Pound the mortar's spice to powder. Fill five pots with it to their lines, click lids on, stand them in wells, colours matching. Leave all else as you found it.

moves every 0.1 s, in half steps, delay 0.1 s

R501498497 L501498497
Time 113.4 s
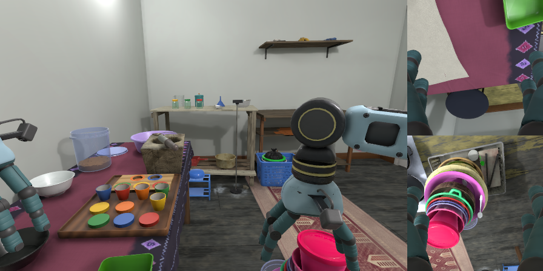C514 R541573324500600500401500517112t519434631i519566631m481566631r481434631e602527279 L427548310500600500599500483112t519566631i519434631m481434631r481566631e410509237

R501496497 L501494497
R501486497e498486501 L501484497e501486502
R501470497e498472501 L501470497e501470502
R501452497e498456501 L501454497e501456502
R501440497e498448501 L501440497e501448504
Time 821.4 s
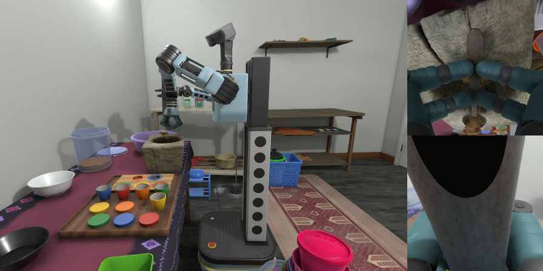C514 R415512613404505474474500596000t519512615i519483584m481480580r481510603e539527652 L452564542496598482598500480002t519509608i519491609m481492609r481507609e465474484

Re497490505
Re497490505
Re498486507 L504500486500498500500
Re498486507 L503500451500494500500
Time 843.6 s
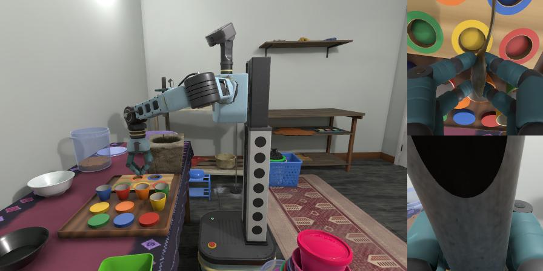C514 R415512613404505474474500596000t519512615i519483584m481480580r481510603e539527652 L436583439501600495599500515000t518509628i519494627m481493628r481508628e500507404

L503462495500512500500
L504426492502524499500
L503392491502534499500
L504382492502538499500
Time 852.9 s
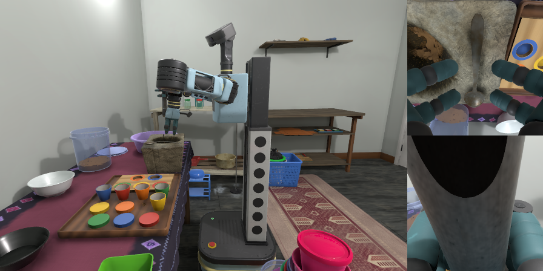C514 R415512613404505474474500596000t519512615i519483584m481480580r481510603e539527652 L458560495483599499507500400027t519521609i519478609m481478609r481523609e475496420

L507506496t500497499i500505498m500505498r500495498
L507506496t500501501i500499501m500498501r500501501
L505506496t500501501
L505506496
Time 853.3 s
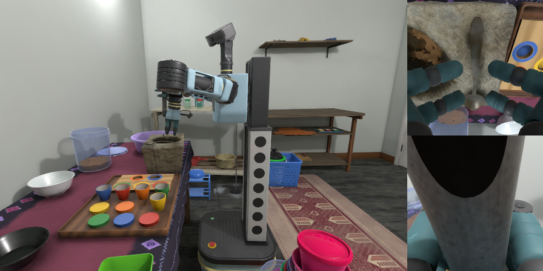C514 R415512613404505474474500596000t519512615i519483584m481480580r481510603e539527652 L459561495483599499507500400022t519519608i519481608m481482608r481519608e475496420

L505506496500502500500r500501501
L505506496
L505506496
L506506498
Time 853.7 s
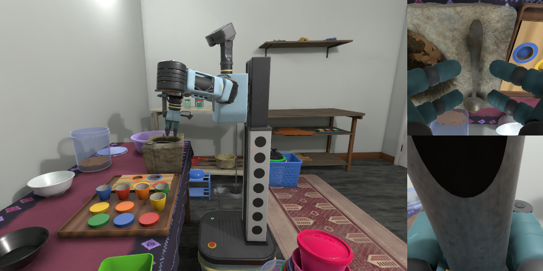C514 R415512613404505474474500596000t519512615i519483584m481480580r481510603e539527652 L459562495483599499506500400025t519520609i519480609m481479609r481521609e475497420

L506504498
hold
hold
L503500497
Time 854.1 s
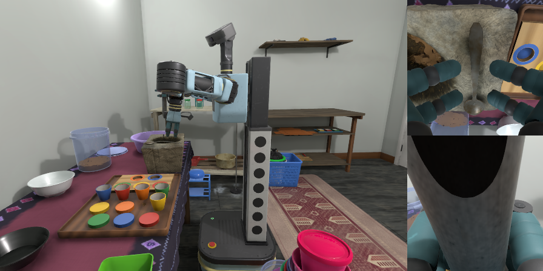C514 R415512613404505474474500596000t519512615i519483584m481480580r481510603e539527652 L459563495484599499506500400025t519520609i519480609m481479609r481521609e475497420

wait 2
L499520496
L497540497
L494552496
L497548497
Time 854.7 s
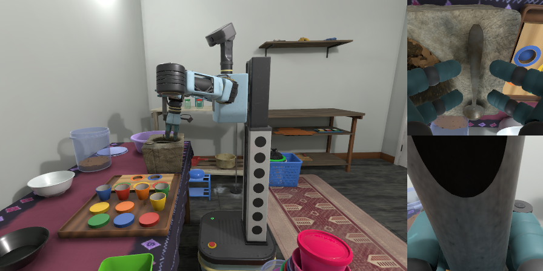C514 R415512613404505474474500596000t519512615i519483584m481480580r481510603e539527652 L459568495484599499506500400025t519520609i519480609m481479609r481521609e474499421

L499532496
L501516497
hold
hold
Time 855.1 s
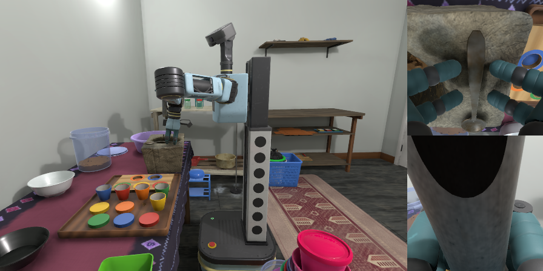C514 R415512613404505474474500596000t519512615i519483584m481480580r481510603e539527652 L458572495484599499506500400025t519520609i519480608m481479609r481521609e473501421

Li500499501
hold
Lt500496501i500504501m500505500r500495500
L503498497
L503496497t500496501i500504501r500495500
Lt500495500i500505500m500505500r500495500
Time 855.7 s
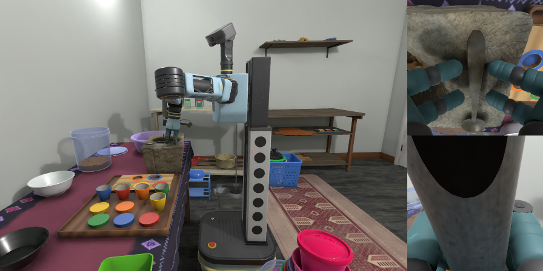C514 R415512613404505474474500596000t519512615i519483584m481480580r481510603e539527652 L458572495484599499506500400019t519517609i519482609m481483609r481517609e473501421

Lt500495500i500505500m500505500r500495500
Lt500495500i500505500m500505500r500495500
Lt500495500i500505500m500505500r500495500
Lt499500500i500499500m500505500r500495500
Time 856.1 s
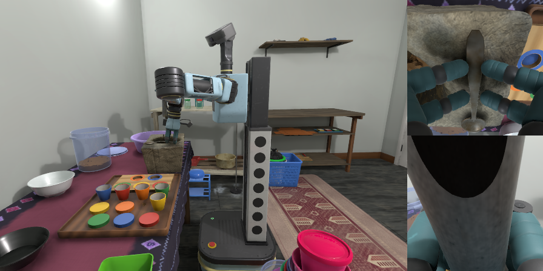C514 R415512613404505474474500596000t519512615i519483584m481480580r481510603e539527652 L458572495484599499506500400009t519512609i519487609m481488609r481512609e473501421

Lt500501500i500499500m500499500r500495500
Lt500499499i500501499m500501500r500500499
Lt500496498i500505498m500503498r500498498
Li500506497m500505497r500497497
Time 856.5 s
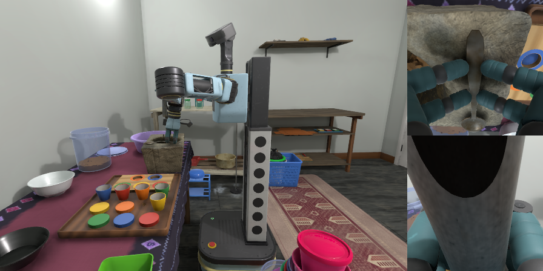C514 R415512613404505474474500596000t519512615i519483584m481480580r481510603e539527652 L458572495483599499506500400009t519512609i519487609m481489609r481509609e473501421

hold
hold
Lt500498499
Li500503499m500502499r500498499
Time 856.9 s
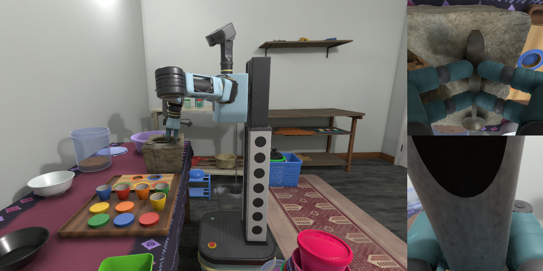C514 R415512613404505474474500596000t519512615i519483584m481480580r481510603e539527652 L458571495484599499506500400003t518510608i519490608m481492607r481508607e473501421

L501500497
L501494497t500497498i500504497m500504498r500497498
L501486497
L501476497e503484497
L503470497e505480496
L503456497
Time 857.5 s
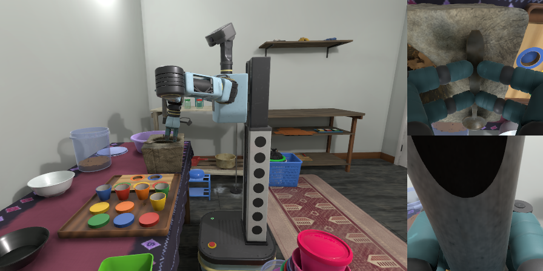C514 R415512613404505474474500596000t519512615i519483584m481480580r481510603e539527652 L458568495484599499506500400003t518509608i519490608m481492608r481508607e474499421

L503446497
L503456497
L503474497
hold
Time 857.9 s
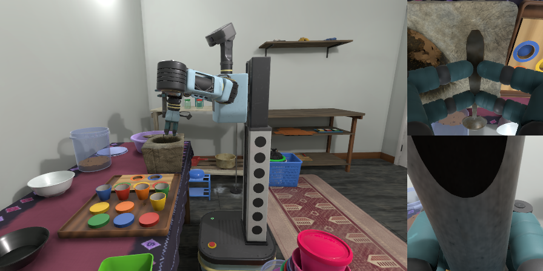C514 R415512613404505474474500596000t519512615i519483584m481480580r481510603e539527652 L458562495484599499506500400003t518509608i519490608m481492608r481508607e475496420

L503496497
hold
hold
L501490516506488494500
L496484535513474487500
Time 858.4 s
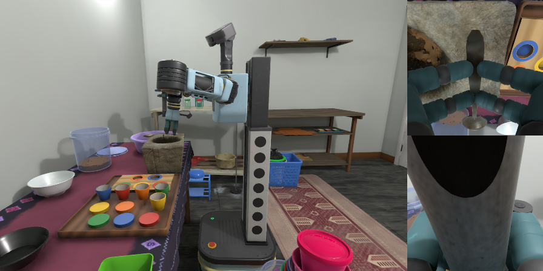C514 R415512613404505474474500596000t519512615i519483584m481480580r481510603e539527652 L458561495484599499507500400003t518509608i519490608m481492608r481508607e475496420

L494478548519464481500
L494476554521460481500
L494476554521460481500
L496476554521460481500
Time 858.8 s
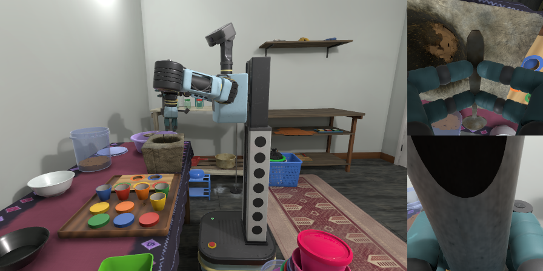C514 R415512613404505474474500596000t519512615i519483584m481480580r481510603e539527652 L457557504494600507529508405003t518509608i519490608m481492608r481508607e471495425

L496476554520460479500e482494523
L496476554520460479500
L494474554520460479500
L494474554521460481500
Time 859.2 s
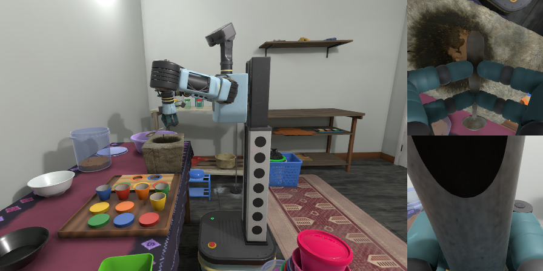C514 R415512613404505474474500596000t519512615i519483584m481480580r481510603e539527652 L456554514504598518551513415003t518509608i519490608m481492608r481508607e468495429

L494474554523460480500
L496476552521460481500
L496476552520460479500
L496476552520460479500
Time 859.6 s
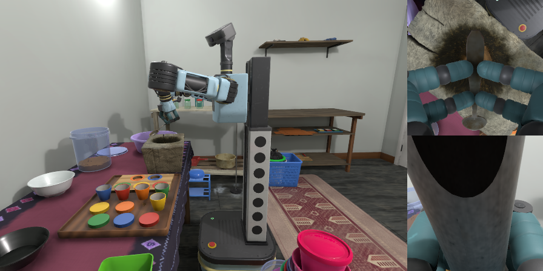C514 R415512613404505474474500596000t519512615i519483584m481480580r481510603e539527652 L454550524509595530571515431003t518509608i519490608m481492608r481508607e466496432

L496476554520460479500
L496476554521458481500
L498476553521460481500e492500513
L498476553521460481500
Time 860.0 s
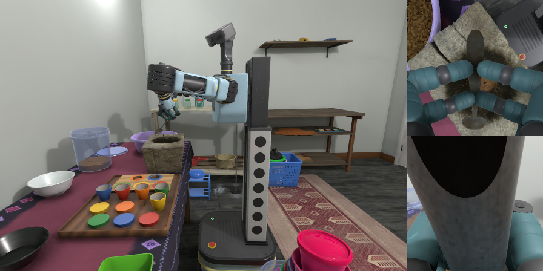C514 R415512613404505474474500596000t519512615i519483584m481480580r481510603e539527652 L453546533512589543587512451003t518509608i519490608m481492608r481508607e464496434

L496476554523460480500
L496476552523460480500
L496478545525462479500
L498482539529466480500
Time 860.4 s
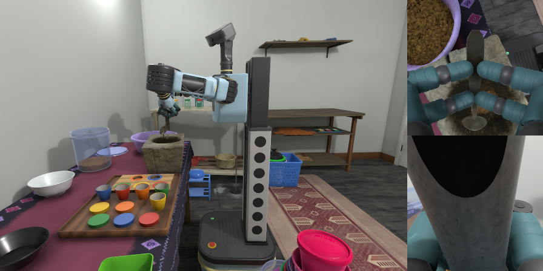C514 R415512613404505474474500596000t519512615i519483584m481480580r481510603e539527652 L452542543511582556596506473003t518509608i519490608m481492608r481508607e463497436

L499490521534474483500
L499500504541482485500
L498508486546488487500
L498514475549494490500
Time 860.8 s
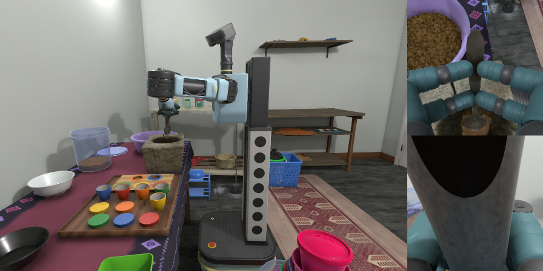C514 R415512613404505474474500596000t519512615i519483584m481480580r481510603e539527652 L451541546510567574599500486003t518509608i519490608m481492608r481508607e465504431

L499518471550498492500
L501524470549500495500
L500544475545500496500e548588461
L500566479537500497500e541586478
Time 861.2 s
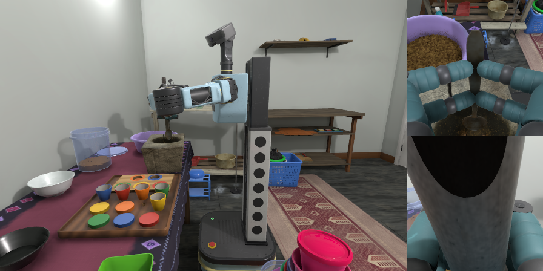C514 R415512613404505474474500596000t519512615i519483584m481480580r481510603e539527652 L451545542512544589599500486003t518509608i519490608m481492608r481508607e473518422

L500586487520500498500e527566491
L502594493502500499500e509546508
L506584500482500502500
L506568506466500505500
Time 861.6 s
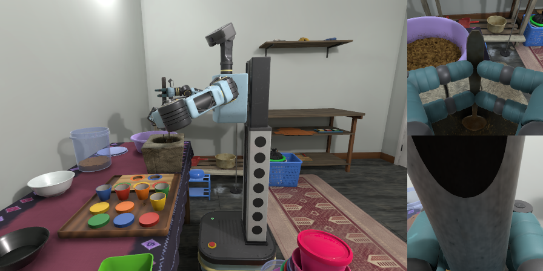C514 R415512613404505474474500596000t519512615i519483584m481480580r481510603e539527652 L451559541513538591599499487003t518509608i519490608m481492607r481508607e476527422

L506552511456500508500
L505544515452500509500
L504540511450500508500
L502536508450498508500
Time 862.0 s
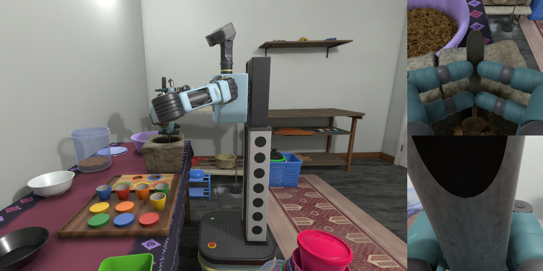C514 R415512613404505474474500596000t519512615i519483584m481480580r481510603e539527652 L451568543511561578599500486003t518509608i519490608m481492607r481508607e468518428

L502528499450498508500e456438558
L501524489452498507500e463440556
L500512485452500507500
L501502483452500507500
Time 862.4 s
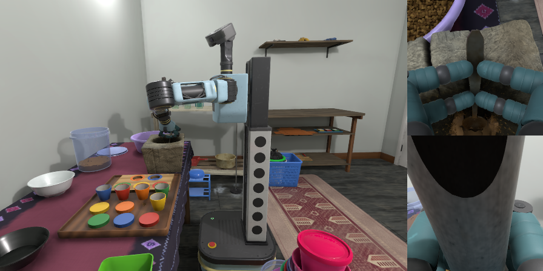C514 R415512613404505474474500596000t519512615i519483584m481480580r481510603e539527652 L451573543508581558599500487003t518509608i519490608m481492607r481508607e461509438

L501496485450500508500
L503492489450500508500
L501492491450500508500
L501492491450500508500
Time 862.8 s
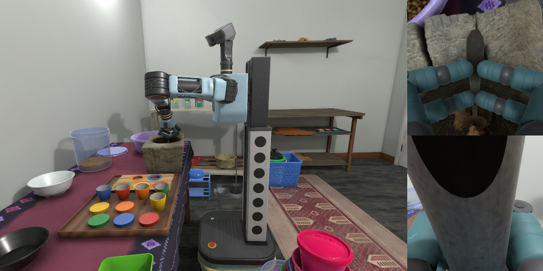C514 R415512613404505474474500596000t519512615i519483584m481480580r481510603e539527652 L451573540505594533599500487003t518509608i519490608m481492607r481508607e457500448

L501492491450500508500
L503490491454500508500i500505497m500504497r500495497e492464587
L504492492466500507500e497472562
Le500482538
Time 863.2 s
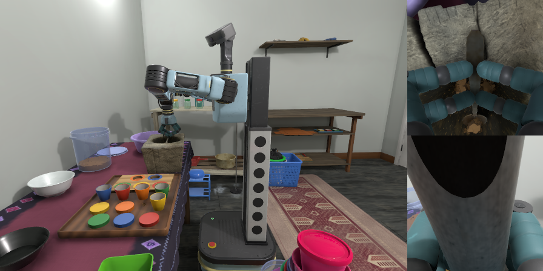C514 R415512614404505474474500596000t519512615i519483584m481480580r481510603e539527652 L450572539501600508599500487003t518509607i519490607m481492608r481508608e455494461

L503496495
hold
hold
hold
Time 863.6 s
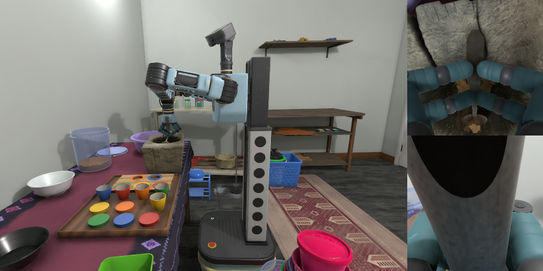C514 R415512613404505474474500596000t519512615i519483584m481480580r481510603e539527652 L450572539500600505599500487003t518509607i519490607m481492608r481508608e455493463

L505488503484500503500
L505476509470500503500
L506458519462500506500
L507448523466500505500
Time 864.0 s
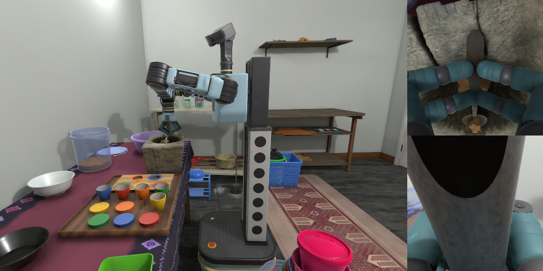C514 R415512613404505474474500596000t519512615i519483584m481480580r481510603e539527652 L450569540499600492599500487003t518509608i519490607m481492608r481508608e456491471

L507458517476500504500
hold
hold
L503496497
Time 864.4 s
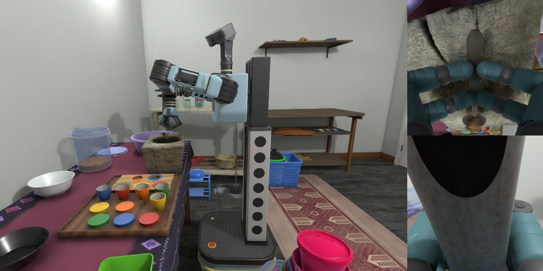C514 R415512613404505474474500596000t519512615i519483584m481480580r481510603e539527652 L451564542498598481599500487003t518509608i519490607m481492608r481508608e457489478

hold
hold
hold
L493498460500496500500
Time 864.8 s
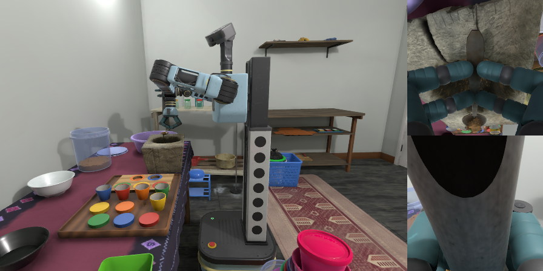C514 R415512613404505474474500596000t519512615i519483584m481480580r481510603e539527652 L451563542498598481599500487003t518509608i519490607m481492608r481508608e457489478

L482500419500490500500e497490432
L471500385500486500500e499488399
L468500369500482500500e506488389
L466500362500482500500e514492382
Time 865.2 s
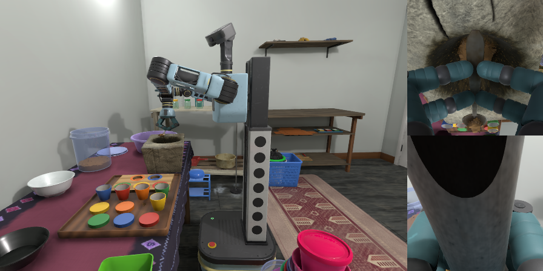C514 R415512613404505474473500596000t519512615i519483584m481480580r481510603e539527652 L447564527499598482600500494003t518509608i519490607m481492608r481508608e457487464

L466502362500482500500e521498384
L466502362500482500500e528502386
L465502360498482501500e536504390
L467502357498482501500e542508396
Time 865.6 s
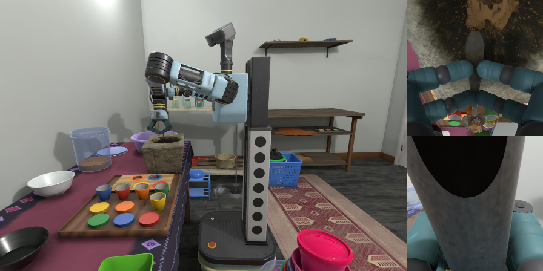C514 R415512613404505474473500596000t519512615i519483584m481480580r481510603e539527652 L441564505501598482600500504003t518509608i519490607m481492608r481508608e462486445

L467504359498482501500e548512401
L472514360500482500500e553518403
L476526361503484501500e557526408
L484544364505488503500e562534411
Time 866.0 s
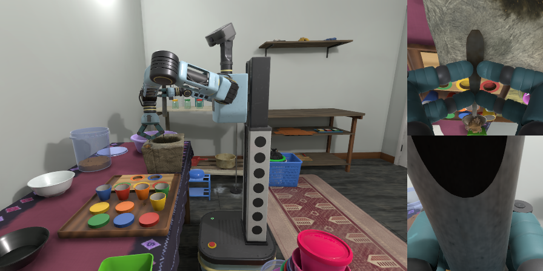C514 R415512613404505474473500596000t519512615i519483584m481480580r481510603e539527652 L435566483503599483599500514003t518509608i519490607m481492608r481508608e470489428

L492558372509490501500e565550414
L502570384511494503500e564562425
L508572401514496504500e566560432
L511558423520498504500
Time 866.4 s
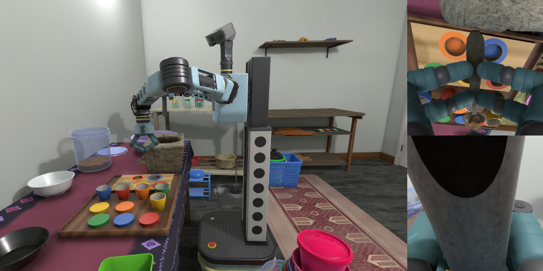C514 R415512613404505474474500596000t519512615i519483584m481480580r481510603e539527652 L435577464502600490598500518003t518509607i519490607m481492609r481508609e482498414

L509528449530500507500
L509498468538500509500
L508482479543500509500
L506470479547500510500
